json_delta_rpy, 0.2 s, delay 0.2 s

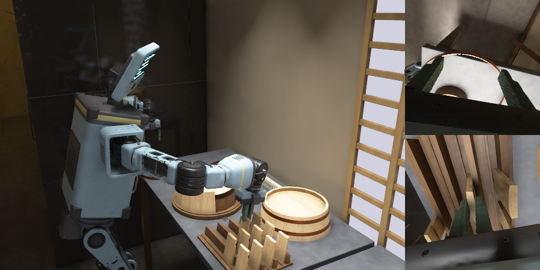R 411 -502 110, -18 0 -98, 98 2 -18, 10. L 372 500 131, 0 -2 -100, 100 2 0, 88. Base. Camera -301 -1572 884, 42 85 -32, 89 -45 -1

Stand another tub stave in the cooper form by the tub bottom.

{"right": {"position": {"x": 0.7, "y": 0.3, "z": 14.4}, "grip": 0.00}}
